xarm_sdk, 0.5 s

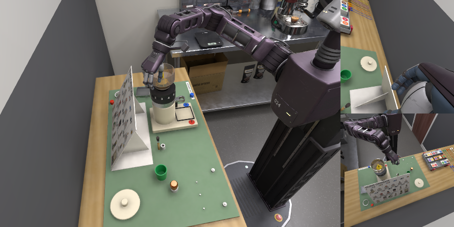R 552 -214 1181, 2 -3 -100, 83 56 1, 34, tips 12 16 105, 20 63 106, 6 62 106, -8 34 55, -18 33 50. Base. Camera 669 392 1665, -19 -66 -73, -96 30 -2
arm.set_servo_cartesian([551.6, -213.9, 1180.6, 179.7, 2.1, 124.1])
arm.set_gripper_position(358)
arm.move_thumb(12.1, 16.0, 105.0)
arm.move_index(19.8, 62.7, 105.7)
arm.move_middle(5.7, 62.4, 105.6)
arm.move_ring(-8.2, 33.6, 55.3)
arm.move_little(-17.6, 33.1, 49.6)
base.move(0.0, 0.0, 0.0)

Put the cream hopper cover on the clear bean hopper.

arm.set_servo_cartesian([553.2, -213.3, 1179.9, 179.8, 2.1, 124.1])
arm.set_gripper_position(360)
arm.move_thumb(12.2, 15.8, 105.0)
arm.move_index(19.8, 62.8, 105.7)
arm.move_middle(5.8, 62.5, 105.5)
arm.move_ring(-8.3, 33.5, 55.3)
arm.move_little(-17.6, 32.5, 49.8)
base.move(31.9, 128.0, 13.1)
